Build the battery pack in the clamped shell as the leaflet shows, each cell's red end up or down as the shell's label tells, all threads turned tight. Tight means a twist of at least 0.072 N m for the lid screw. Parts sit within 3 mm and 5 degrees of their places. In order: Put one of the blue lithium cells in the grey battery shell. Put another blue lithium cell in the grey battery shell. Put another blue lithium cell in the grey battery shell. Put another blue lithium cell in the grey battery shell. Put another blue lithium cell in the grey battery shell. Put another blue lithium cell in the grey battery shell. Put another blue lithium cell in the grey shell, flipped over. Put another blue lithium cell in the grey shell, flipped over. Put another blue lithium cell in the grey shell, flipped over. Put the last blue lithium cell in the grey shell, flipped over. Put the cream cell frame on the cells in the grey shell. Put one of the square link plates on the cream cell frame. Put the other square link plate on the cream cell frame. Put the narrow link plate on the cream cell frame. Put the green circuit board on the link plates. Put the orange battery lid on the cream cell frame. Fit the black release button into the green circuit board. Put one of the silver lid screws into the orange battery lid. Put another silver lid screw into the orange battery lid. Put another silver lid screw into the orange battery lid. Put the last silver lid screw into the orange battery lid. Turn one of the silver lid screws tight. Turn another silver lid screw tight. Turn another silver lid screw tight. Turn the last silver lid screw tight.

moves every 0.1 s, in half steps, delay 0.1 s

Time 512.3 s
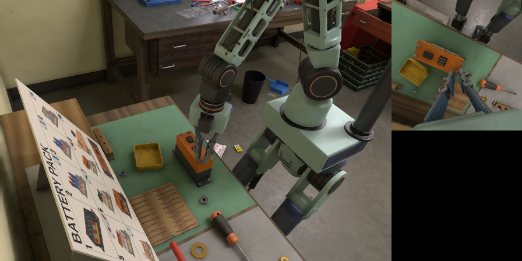C542 R523666412500600501599500487014e568532449

R500500500500382500500e485508529
R500500500500382500500
R500500500500380500500
R501500497500382500500
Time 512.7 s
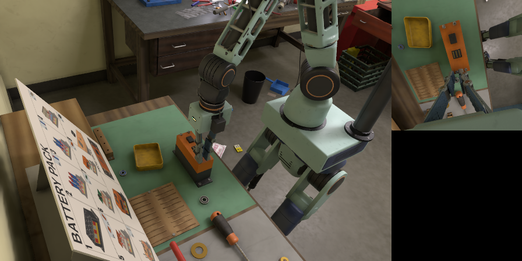C542 R522666412500600501579499561014e566533454

R500500500500382500500
R500500500500384500500
R500500500498382501500
R500500500500382500500
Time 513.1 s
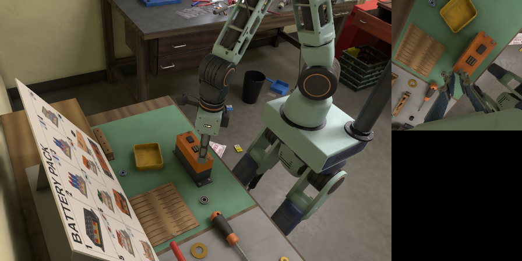C542 R522666412500600501492499600014e561536463

R501502502500384500500e464530556
R500502500499388498500e449552580
R498500501499432498500e462544562
R498500501500476500500
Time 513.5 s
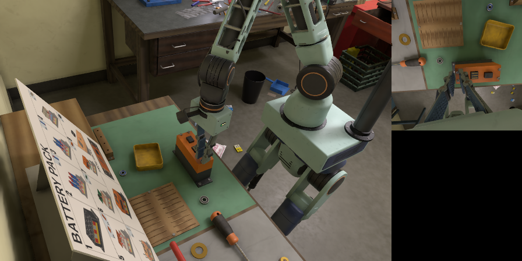C542 R522666412501600501422500562014e553544476

R502500499
R502500499500500500500
hold
hold
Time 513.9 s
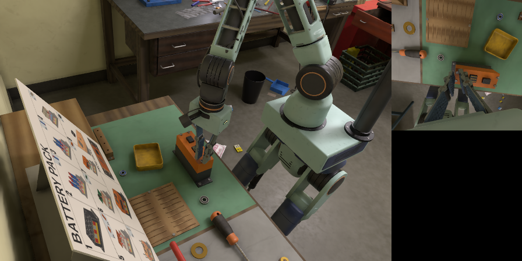C542 R522666412500600501419500559014e552545476

R500502500500496500500e492508510
R500504500500490500500e485516517
R501508502500484500500e480524525
R501510502500480500500e475532528
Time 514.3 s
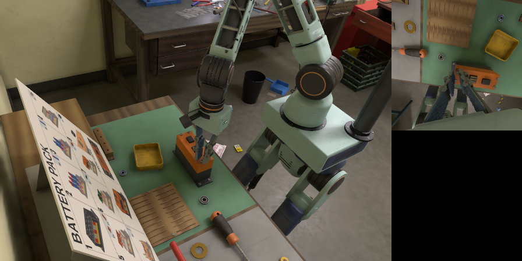C542 R522667412501600501416500555014e550548479

R501512502500486500500e475530523
R500514500500494500486e481522515
Re489512505
hold
